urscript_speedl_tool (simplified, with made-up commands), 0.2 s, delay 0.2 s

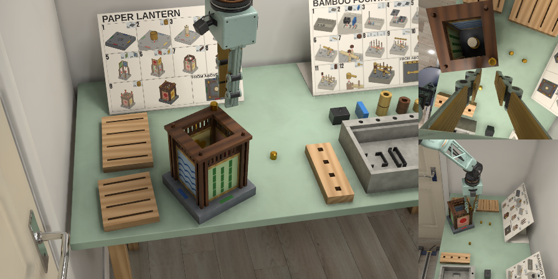R 40 774 1055, -1 100 0, -34 -1 94, 34. Base. Camera 1019, -1 66 75, 100 1 0

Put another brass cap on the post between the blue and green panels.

speedl(in_tool([-0.165, -0.020, 0.153, -0.02, 0.01, 0.00]), a=5)
rq_move(196)
set_base([0.000, 0.000, 0.00])
